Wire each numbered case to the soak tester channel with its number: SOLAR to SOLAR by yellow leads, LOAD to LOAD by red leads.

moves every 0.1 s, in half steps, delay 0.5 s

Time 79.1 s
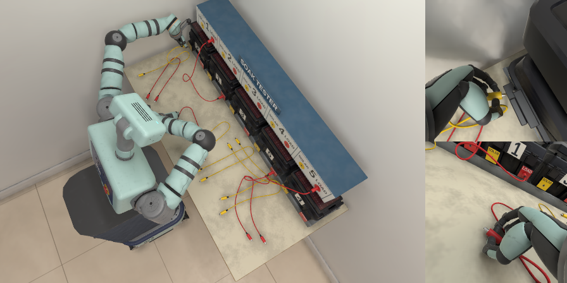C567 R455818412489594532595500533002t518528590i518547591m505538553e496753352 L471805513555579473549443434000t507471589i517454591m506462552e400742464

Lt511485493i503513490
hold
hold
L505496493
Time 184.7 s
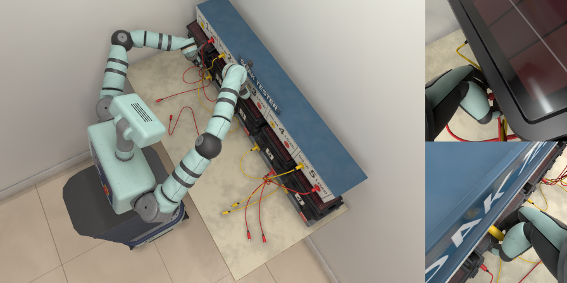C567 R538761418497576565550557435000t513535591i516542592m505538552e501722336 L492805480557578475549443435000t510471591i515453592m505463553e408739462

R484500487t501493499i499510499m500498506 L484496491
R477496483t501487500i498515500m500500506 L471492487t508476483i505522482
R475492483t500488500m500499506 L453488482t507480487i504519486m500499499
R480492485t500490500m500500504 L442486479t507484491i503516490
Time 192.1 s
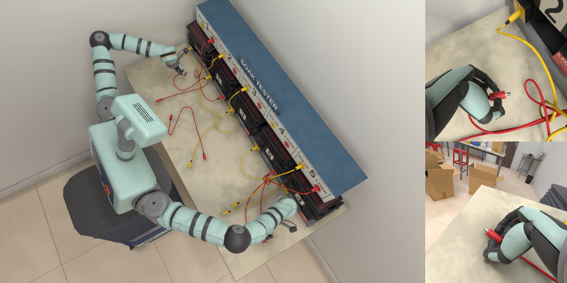C567 R562819265515588454405501470007t515525590i515553591m505537562e523745262 L470805468557578475549443435002t511472591i516453593m505462552e384739462

Rt499500500i500500499
Rt501510496i502493495m500500499
Rt502519491i504485489m500500497
Rt503524486i505480484
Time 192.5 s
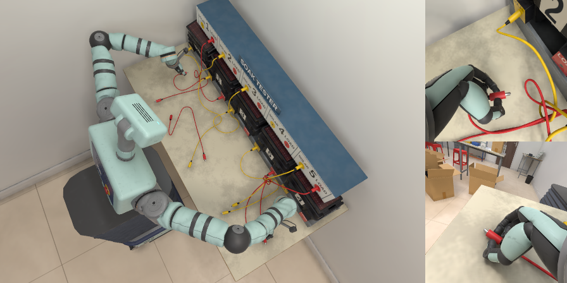C567 R562819265515588454404501470006t515524590i515549591m505537562e523745262 L470805468557578475549443435002t511472591i516453593m505462552e384739462

Rt502519490i503484488m500500497
R496496498t502516493i503485491m500500497
hold
Rt501511495i502488493m500500497
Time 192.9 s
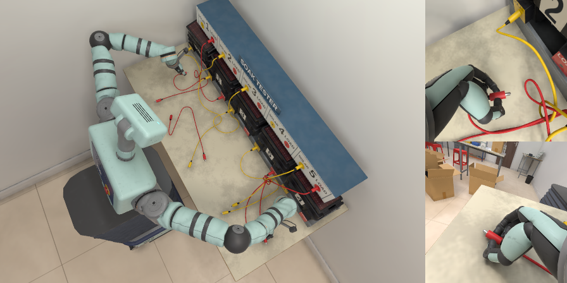C567 R562819265515588454405501470004t515525589i516546590m505537562e523745262 L470805468557578475549443435002t511472591i516453593m505462552e384739462

Rt501509496i502489494
Rm500500498 L498496495
R498492499m500500498 L491482474500498500500
R498484499 L488466451500496500500
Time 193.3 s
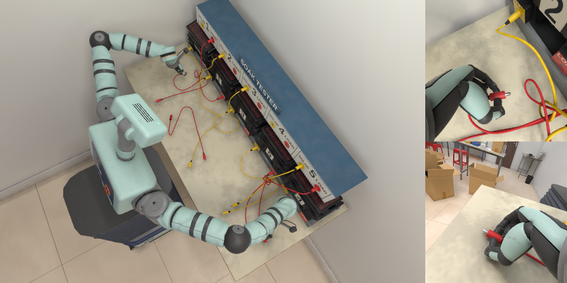C567 R562819265515588454405501470002t515527589i516546591m505537558e523745262 L470805468557578475549443435002t511472591i516453593m505462552e384739462

R499470497507494503500 L508446431502494501500t505485492i502515490
R501460498515486505500i502489493m500501498 L532428420502494501500t505482490i503517488
R503462497527476507500 L549420421500494500500t506480488i504519485
R503468497536466511500 L559420423499494502500t507478486i504520484e584450488
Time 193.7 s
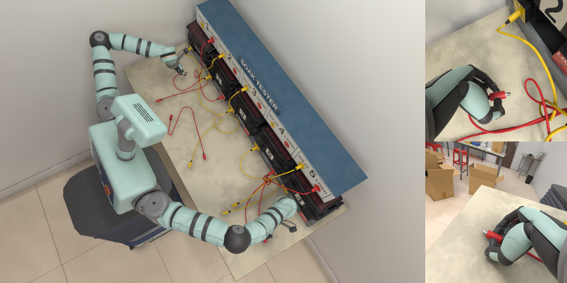C567 R562819265515588454405500470002t514527590i516546592m505537555e523745262 L470804467557578475550443435002t511472591i516453593m505462552e384739462

R505472498540462509500e476496459 L564422427500494500500t508476484i505522482e589446480
R507476499541460507500t502511495i502488492 L567422431500496500500t507479488i504519486e588450473
R507478499540460504500 L569424436500496500500t506483491i503515489m500500499
R508480501539458500500t502510496i502489493 L573426442500494500500t506485493i503514491
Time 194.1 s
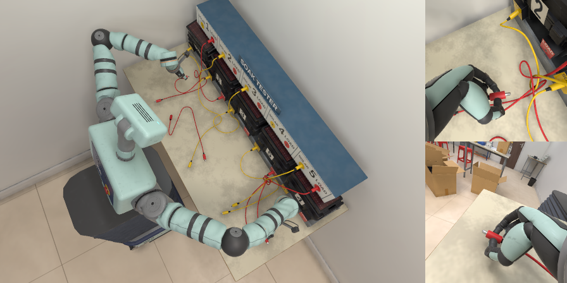C567 R562812265516592463407501463002t514527590i516546592m505538553e521742259 L474792452558579479553444436001t510472591i516454592m505462552e387736461

R510482502539456495500 L576430450498494499500t506482491i503516489m500501500
R510484502535456494500 L572438459499494497500t507480488i504518486m500500501
R511486505533456490500 L559458480t507477486i505520485
R512488507531454485500 L544474495t507475484i505521482
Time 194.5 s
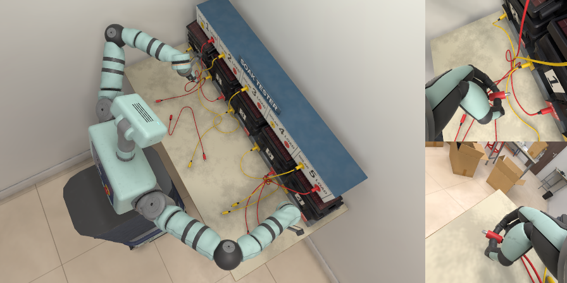C567 R564807266515599497421510439003t514527590i516546592m505538553e515739250 L489775437558579481556445438001t510472591i516454592m505462552e406725457

R514490508528454481500 L521488502501500498500t508474482i506523480
R514490508525452478500 L503494503t508475484i505522482
R516492509521452476500t502511495i503488492 Lt508479488i504519486m500500499
R516496509518452473500t502514493i503486490 Lt508483491i503515489
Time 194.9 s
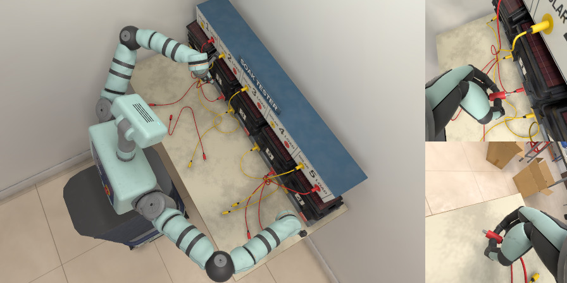C567 R567804267514594530446532422003t515527590i516546592m505538553e509740241 L506761426559579484559444441001t510472591i516454592m505462552e424717447

R518500510515454471500t503516491i504484488 Lt507486493i502512492
R519500512511454470500t502519490i504483487
R519502512507458468500t503521488i505481484 Lt507486493
R519504512502464470500t503522487i505480483
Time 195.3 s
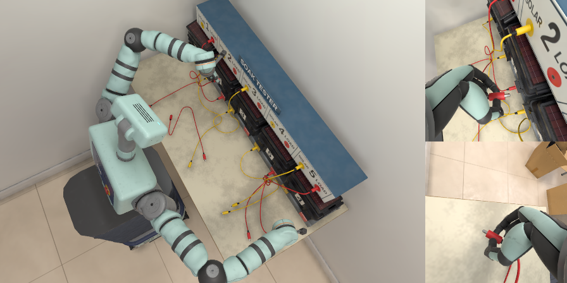C567 R571803270511584553483554418003t515527590i516546592m505538553e503741235 L510759426559579484559444441000t508471591i516454592m505462552e429716443

R522508514500476480500
R526510516500488489500
R517506512t503520489i505481485
Rt502516492i504484488
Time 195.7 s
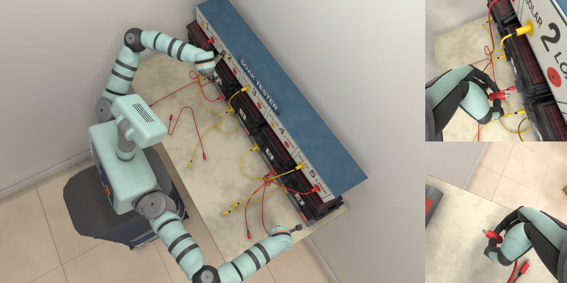C567 R575803273507576564524561425002t515527589i516546591m505538552e499743231 L510759426559579484559444441001t509472591i516454592m505462552e429716443

Rt502512494i503487491m500500499
Rt501509496i502489493
hold
hold
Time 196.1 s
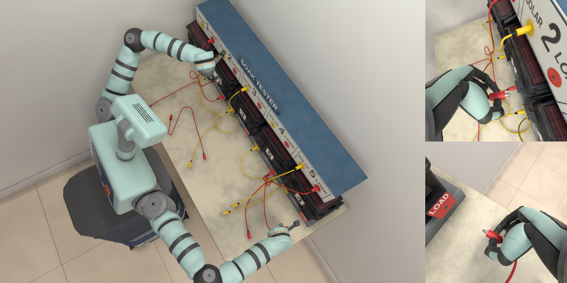C567 R581806276506575566544557431002t515528590i516546591m505538552e500743232 L510759427559579484559444441001t510472591i516454592m505462552e429716443

R497496501
L497498503
R496494500
hold
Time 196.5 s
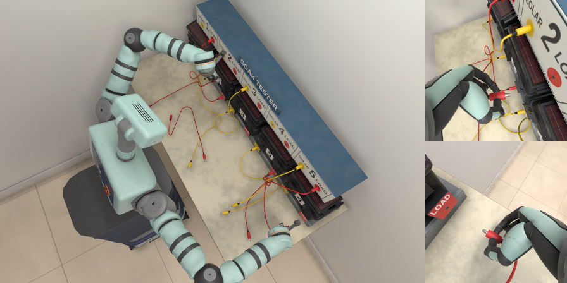C567 R581806276507575566543557430003t515527590i516546591m505538552e500743232 L510759426559579484559444441001t510472591i516454592m505462552e429716443

hold
R497496501
hold
R509496508499502502500 L508498508501496498500
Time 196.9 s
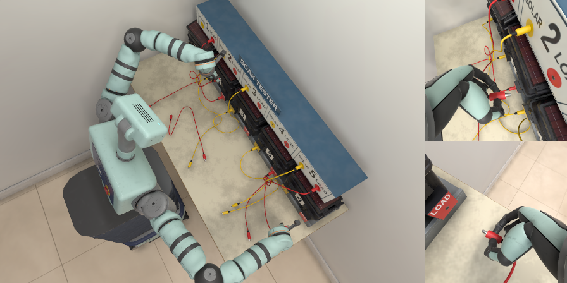C567 R581806276507575566543557430003t515527590i517546591m505538552e500743232 L510759427559579484559444441001t510472591i516454592m505462552e429716443

R532496521497504507500 L531498520504490495500
R546496529493506510500e558486562 L546498529509488493500
R548496530494508508500t503512495m500500501 L548500530510488491500t507484492i502514491m500500501
R541494526496508505500t503514493i502486490 L539498526508490492500t507482490i503516489
R530496522t503516491i502484488 L528494521t508479488i504518487
R518494514500500500500t503519489i503482486 L516494513501498498500t507482490i503516489
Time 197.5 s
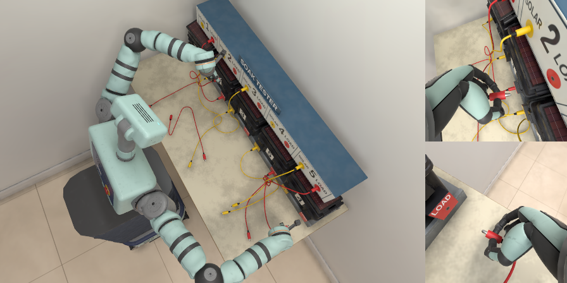C567 R582806277507575566543557430003t515527590i517546591m505538552e502743233 L511759427560579485559444442001t510472591i516454592m505462552e429716443

Rt503521488i504481485 Lt507485492i503513492
Rt503517491i504484488
Rt502512494i502487491m500500499
R497496501t502509496i502490493
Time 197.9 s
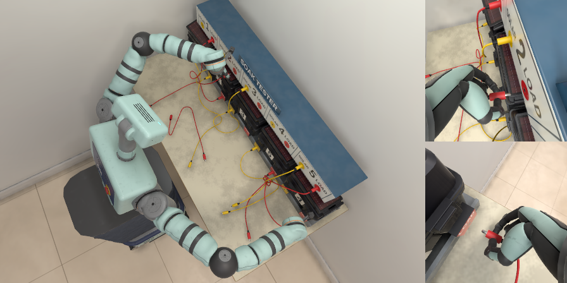C567 R593806283504578562534557426003t515527590i516546591m505538552e514741247 L523759434564576496561445444001t510472591i516454592m505462552e438717439

hold
R499494502 L500498500
R501492503 L504496500
R504492506 L506496502
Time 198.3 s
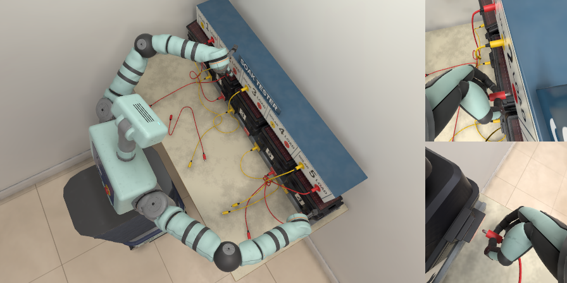C567 R595806284504578563534558426002t515527590i516546591m505538552e515741249 L524759435565576496562445444002t511472591i515454592m505462552e438718438

R504494506 L505498504
R502496505 L505498504t504485492
R505496504 L505496504
R505496504t502513495i502487492m500500501 Lt504484492i503514491
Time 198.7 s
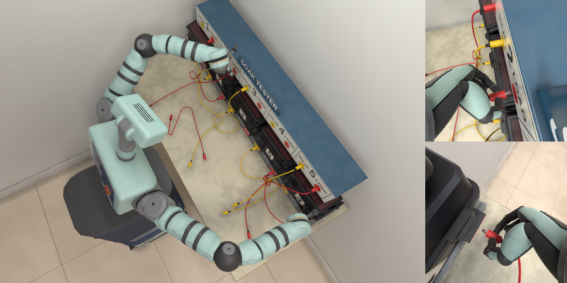C567 R595806284504578563534558426003t516527590i516546591m505538552e515741249 L525759435565576496562445444002t512472591i515454592m505462552e439718438

Rt502515493i503485490 L503500503t505482490i504516488
Rt503517491i504483487 Lt505479488i504518486
Rt503519489i504482485 Lt506477486i505520484
Rt504521488i505480484 Lt507476484i505522482
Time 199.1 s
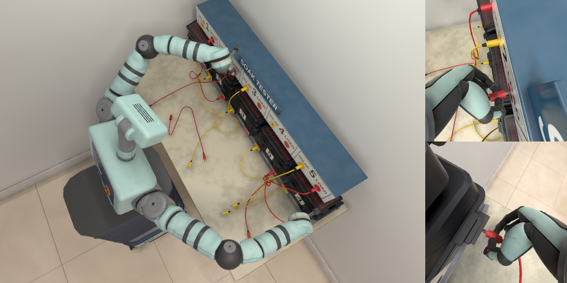C567 R596805285504578563534558426003t516527590i516546591m505538552e516741250 L526759436565576496562445444002t512472591i515454593m505462552e440718437

Rt504522487i505480483 L501496503502506496500t508474482i506523480
L502496505505518489500
L504494506507522488500
L508492506506514492500t508475483
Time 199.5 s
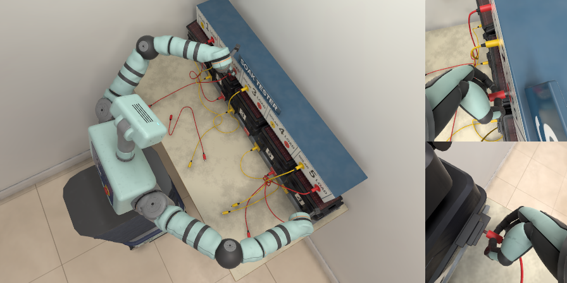C567 R597805285504578563535558426002t515527590i516546591m505538552e517742251 L527759436565576496562445444002t511472591i516454592m505462552e441718437

L512494503502506494500
L514494504
hold
L509494504
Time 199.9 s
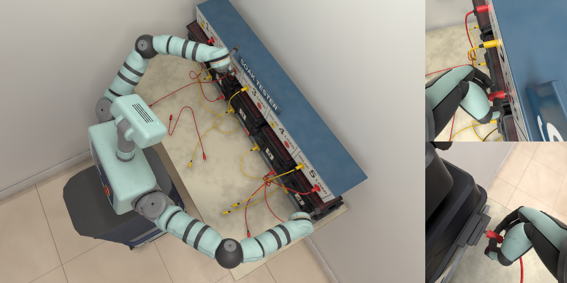C567 R597805286504578563535558426002t515527589i516546591m505538552e517742251 L527759437568573493554443438000t509471590i516453592m505462552e438719440

L509492504
L511492500
L512492498
L512496497
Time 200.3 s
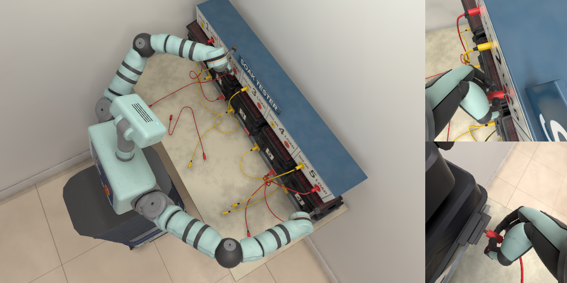C567 R597805286504578563535558426002t515528589i516546591m505538552e517742251 L528759437570571491550443435000t508469590i515452592m505462552e438720441

L512498497
L511500500
L510500502
L509498504
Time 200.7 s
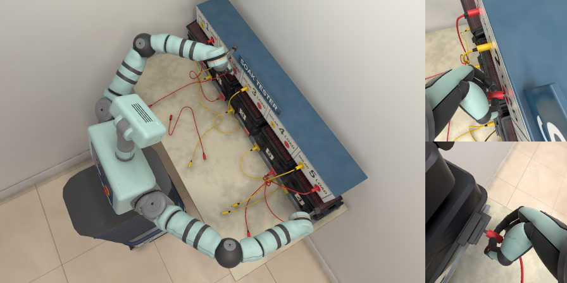C567 R597805286504578563535558426002t515528589i516546591m505538552e517742251 L528758438570571491550443435000t507469590i515452592m505462552e438720441

L509496504
L512494503
L513494501
hold
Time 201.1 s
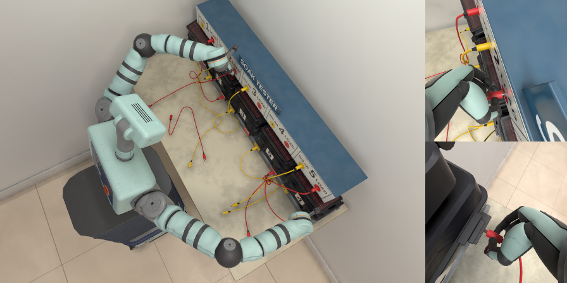C567 R597805286504578563534558426002t516528589i516546591m505538552e517742252 L528759438570571491550443435000t507468589i515452592m505462552e438720441

hold
L512494498
L511492496
L512492497
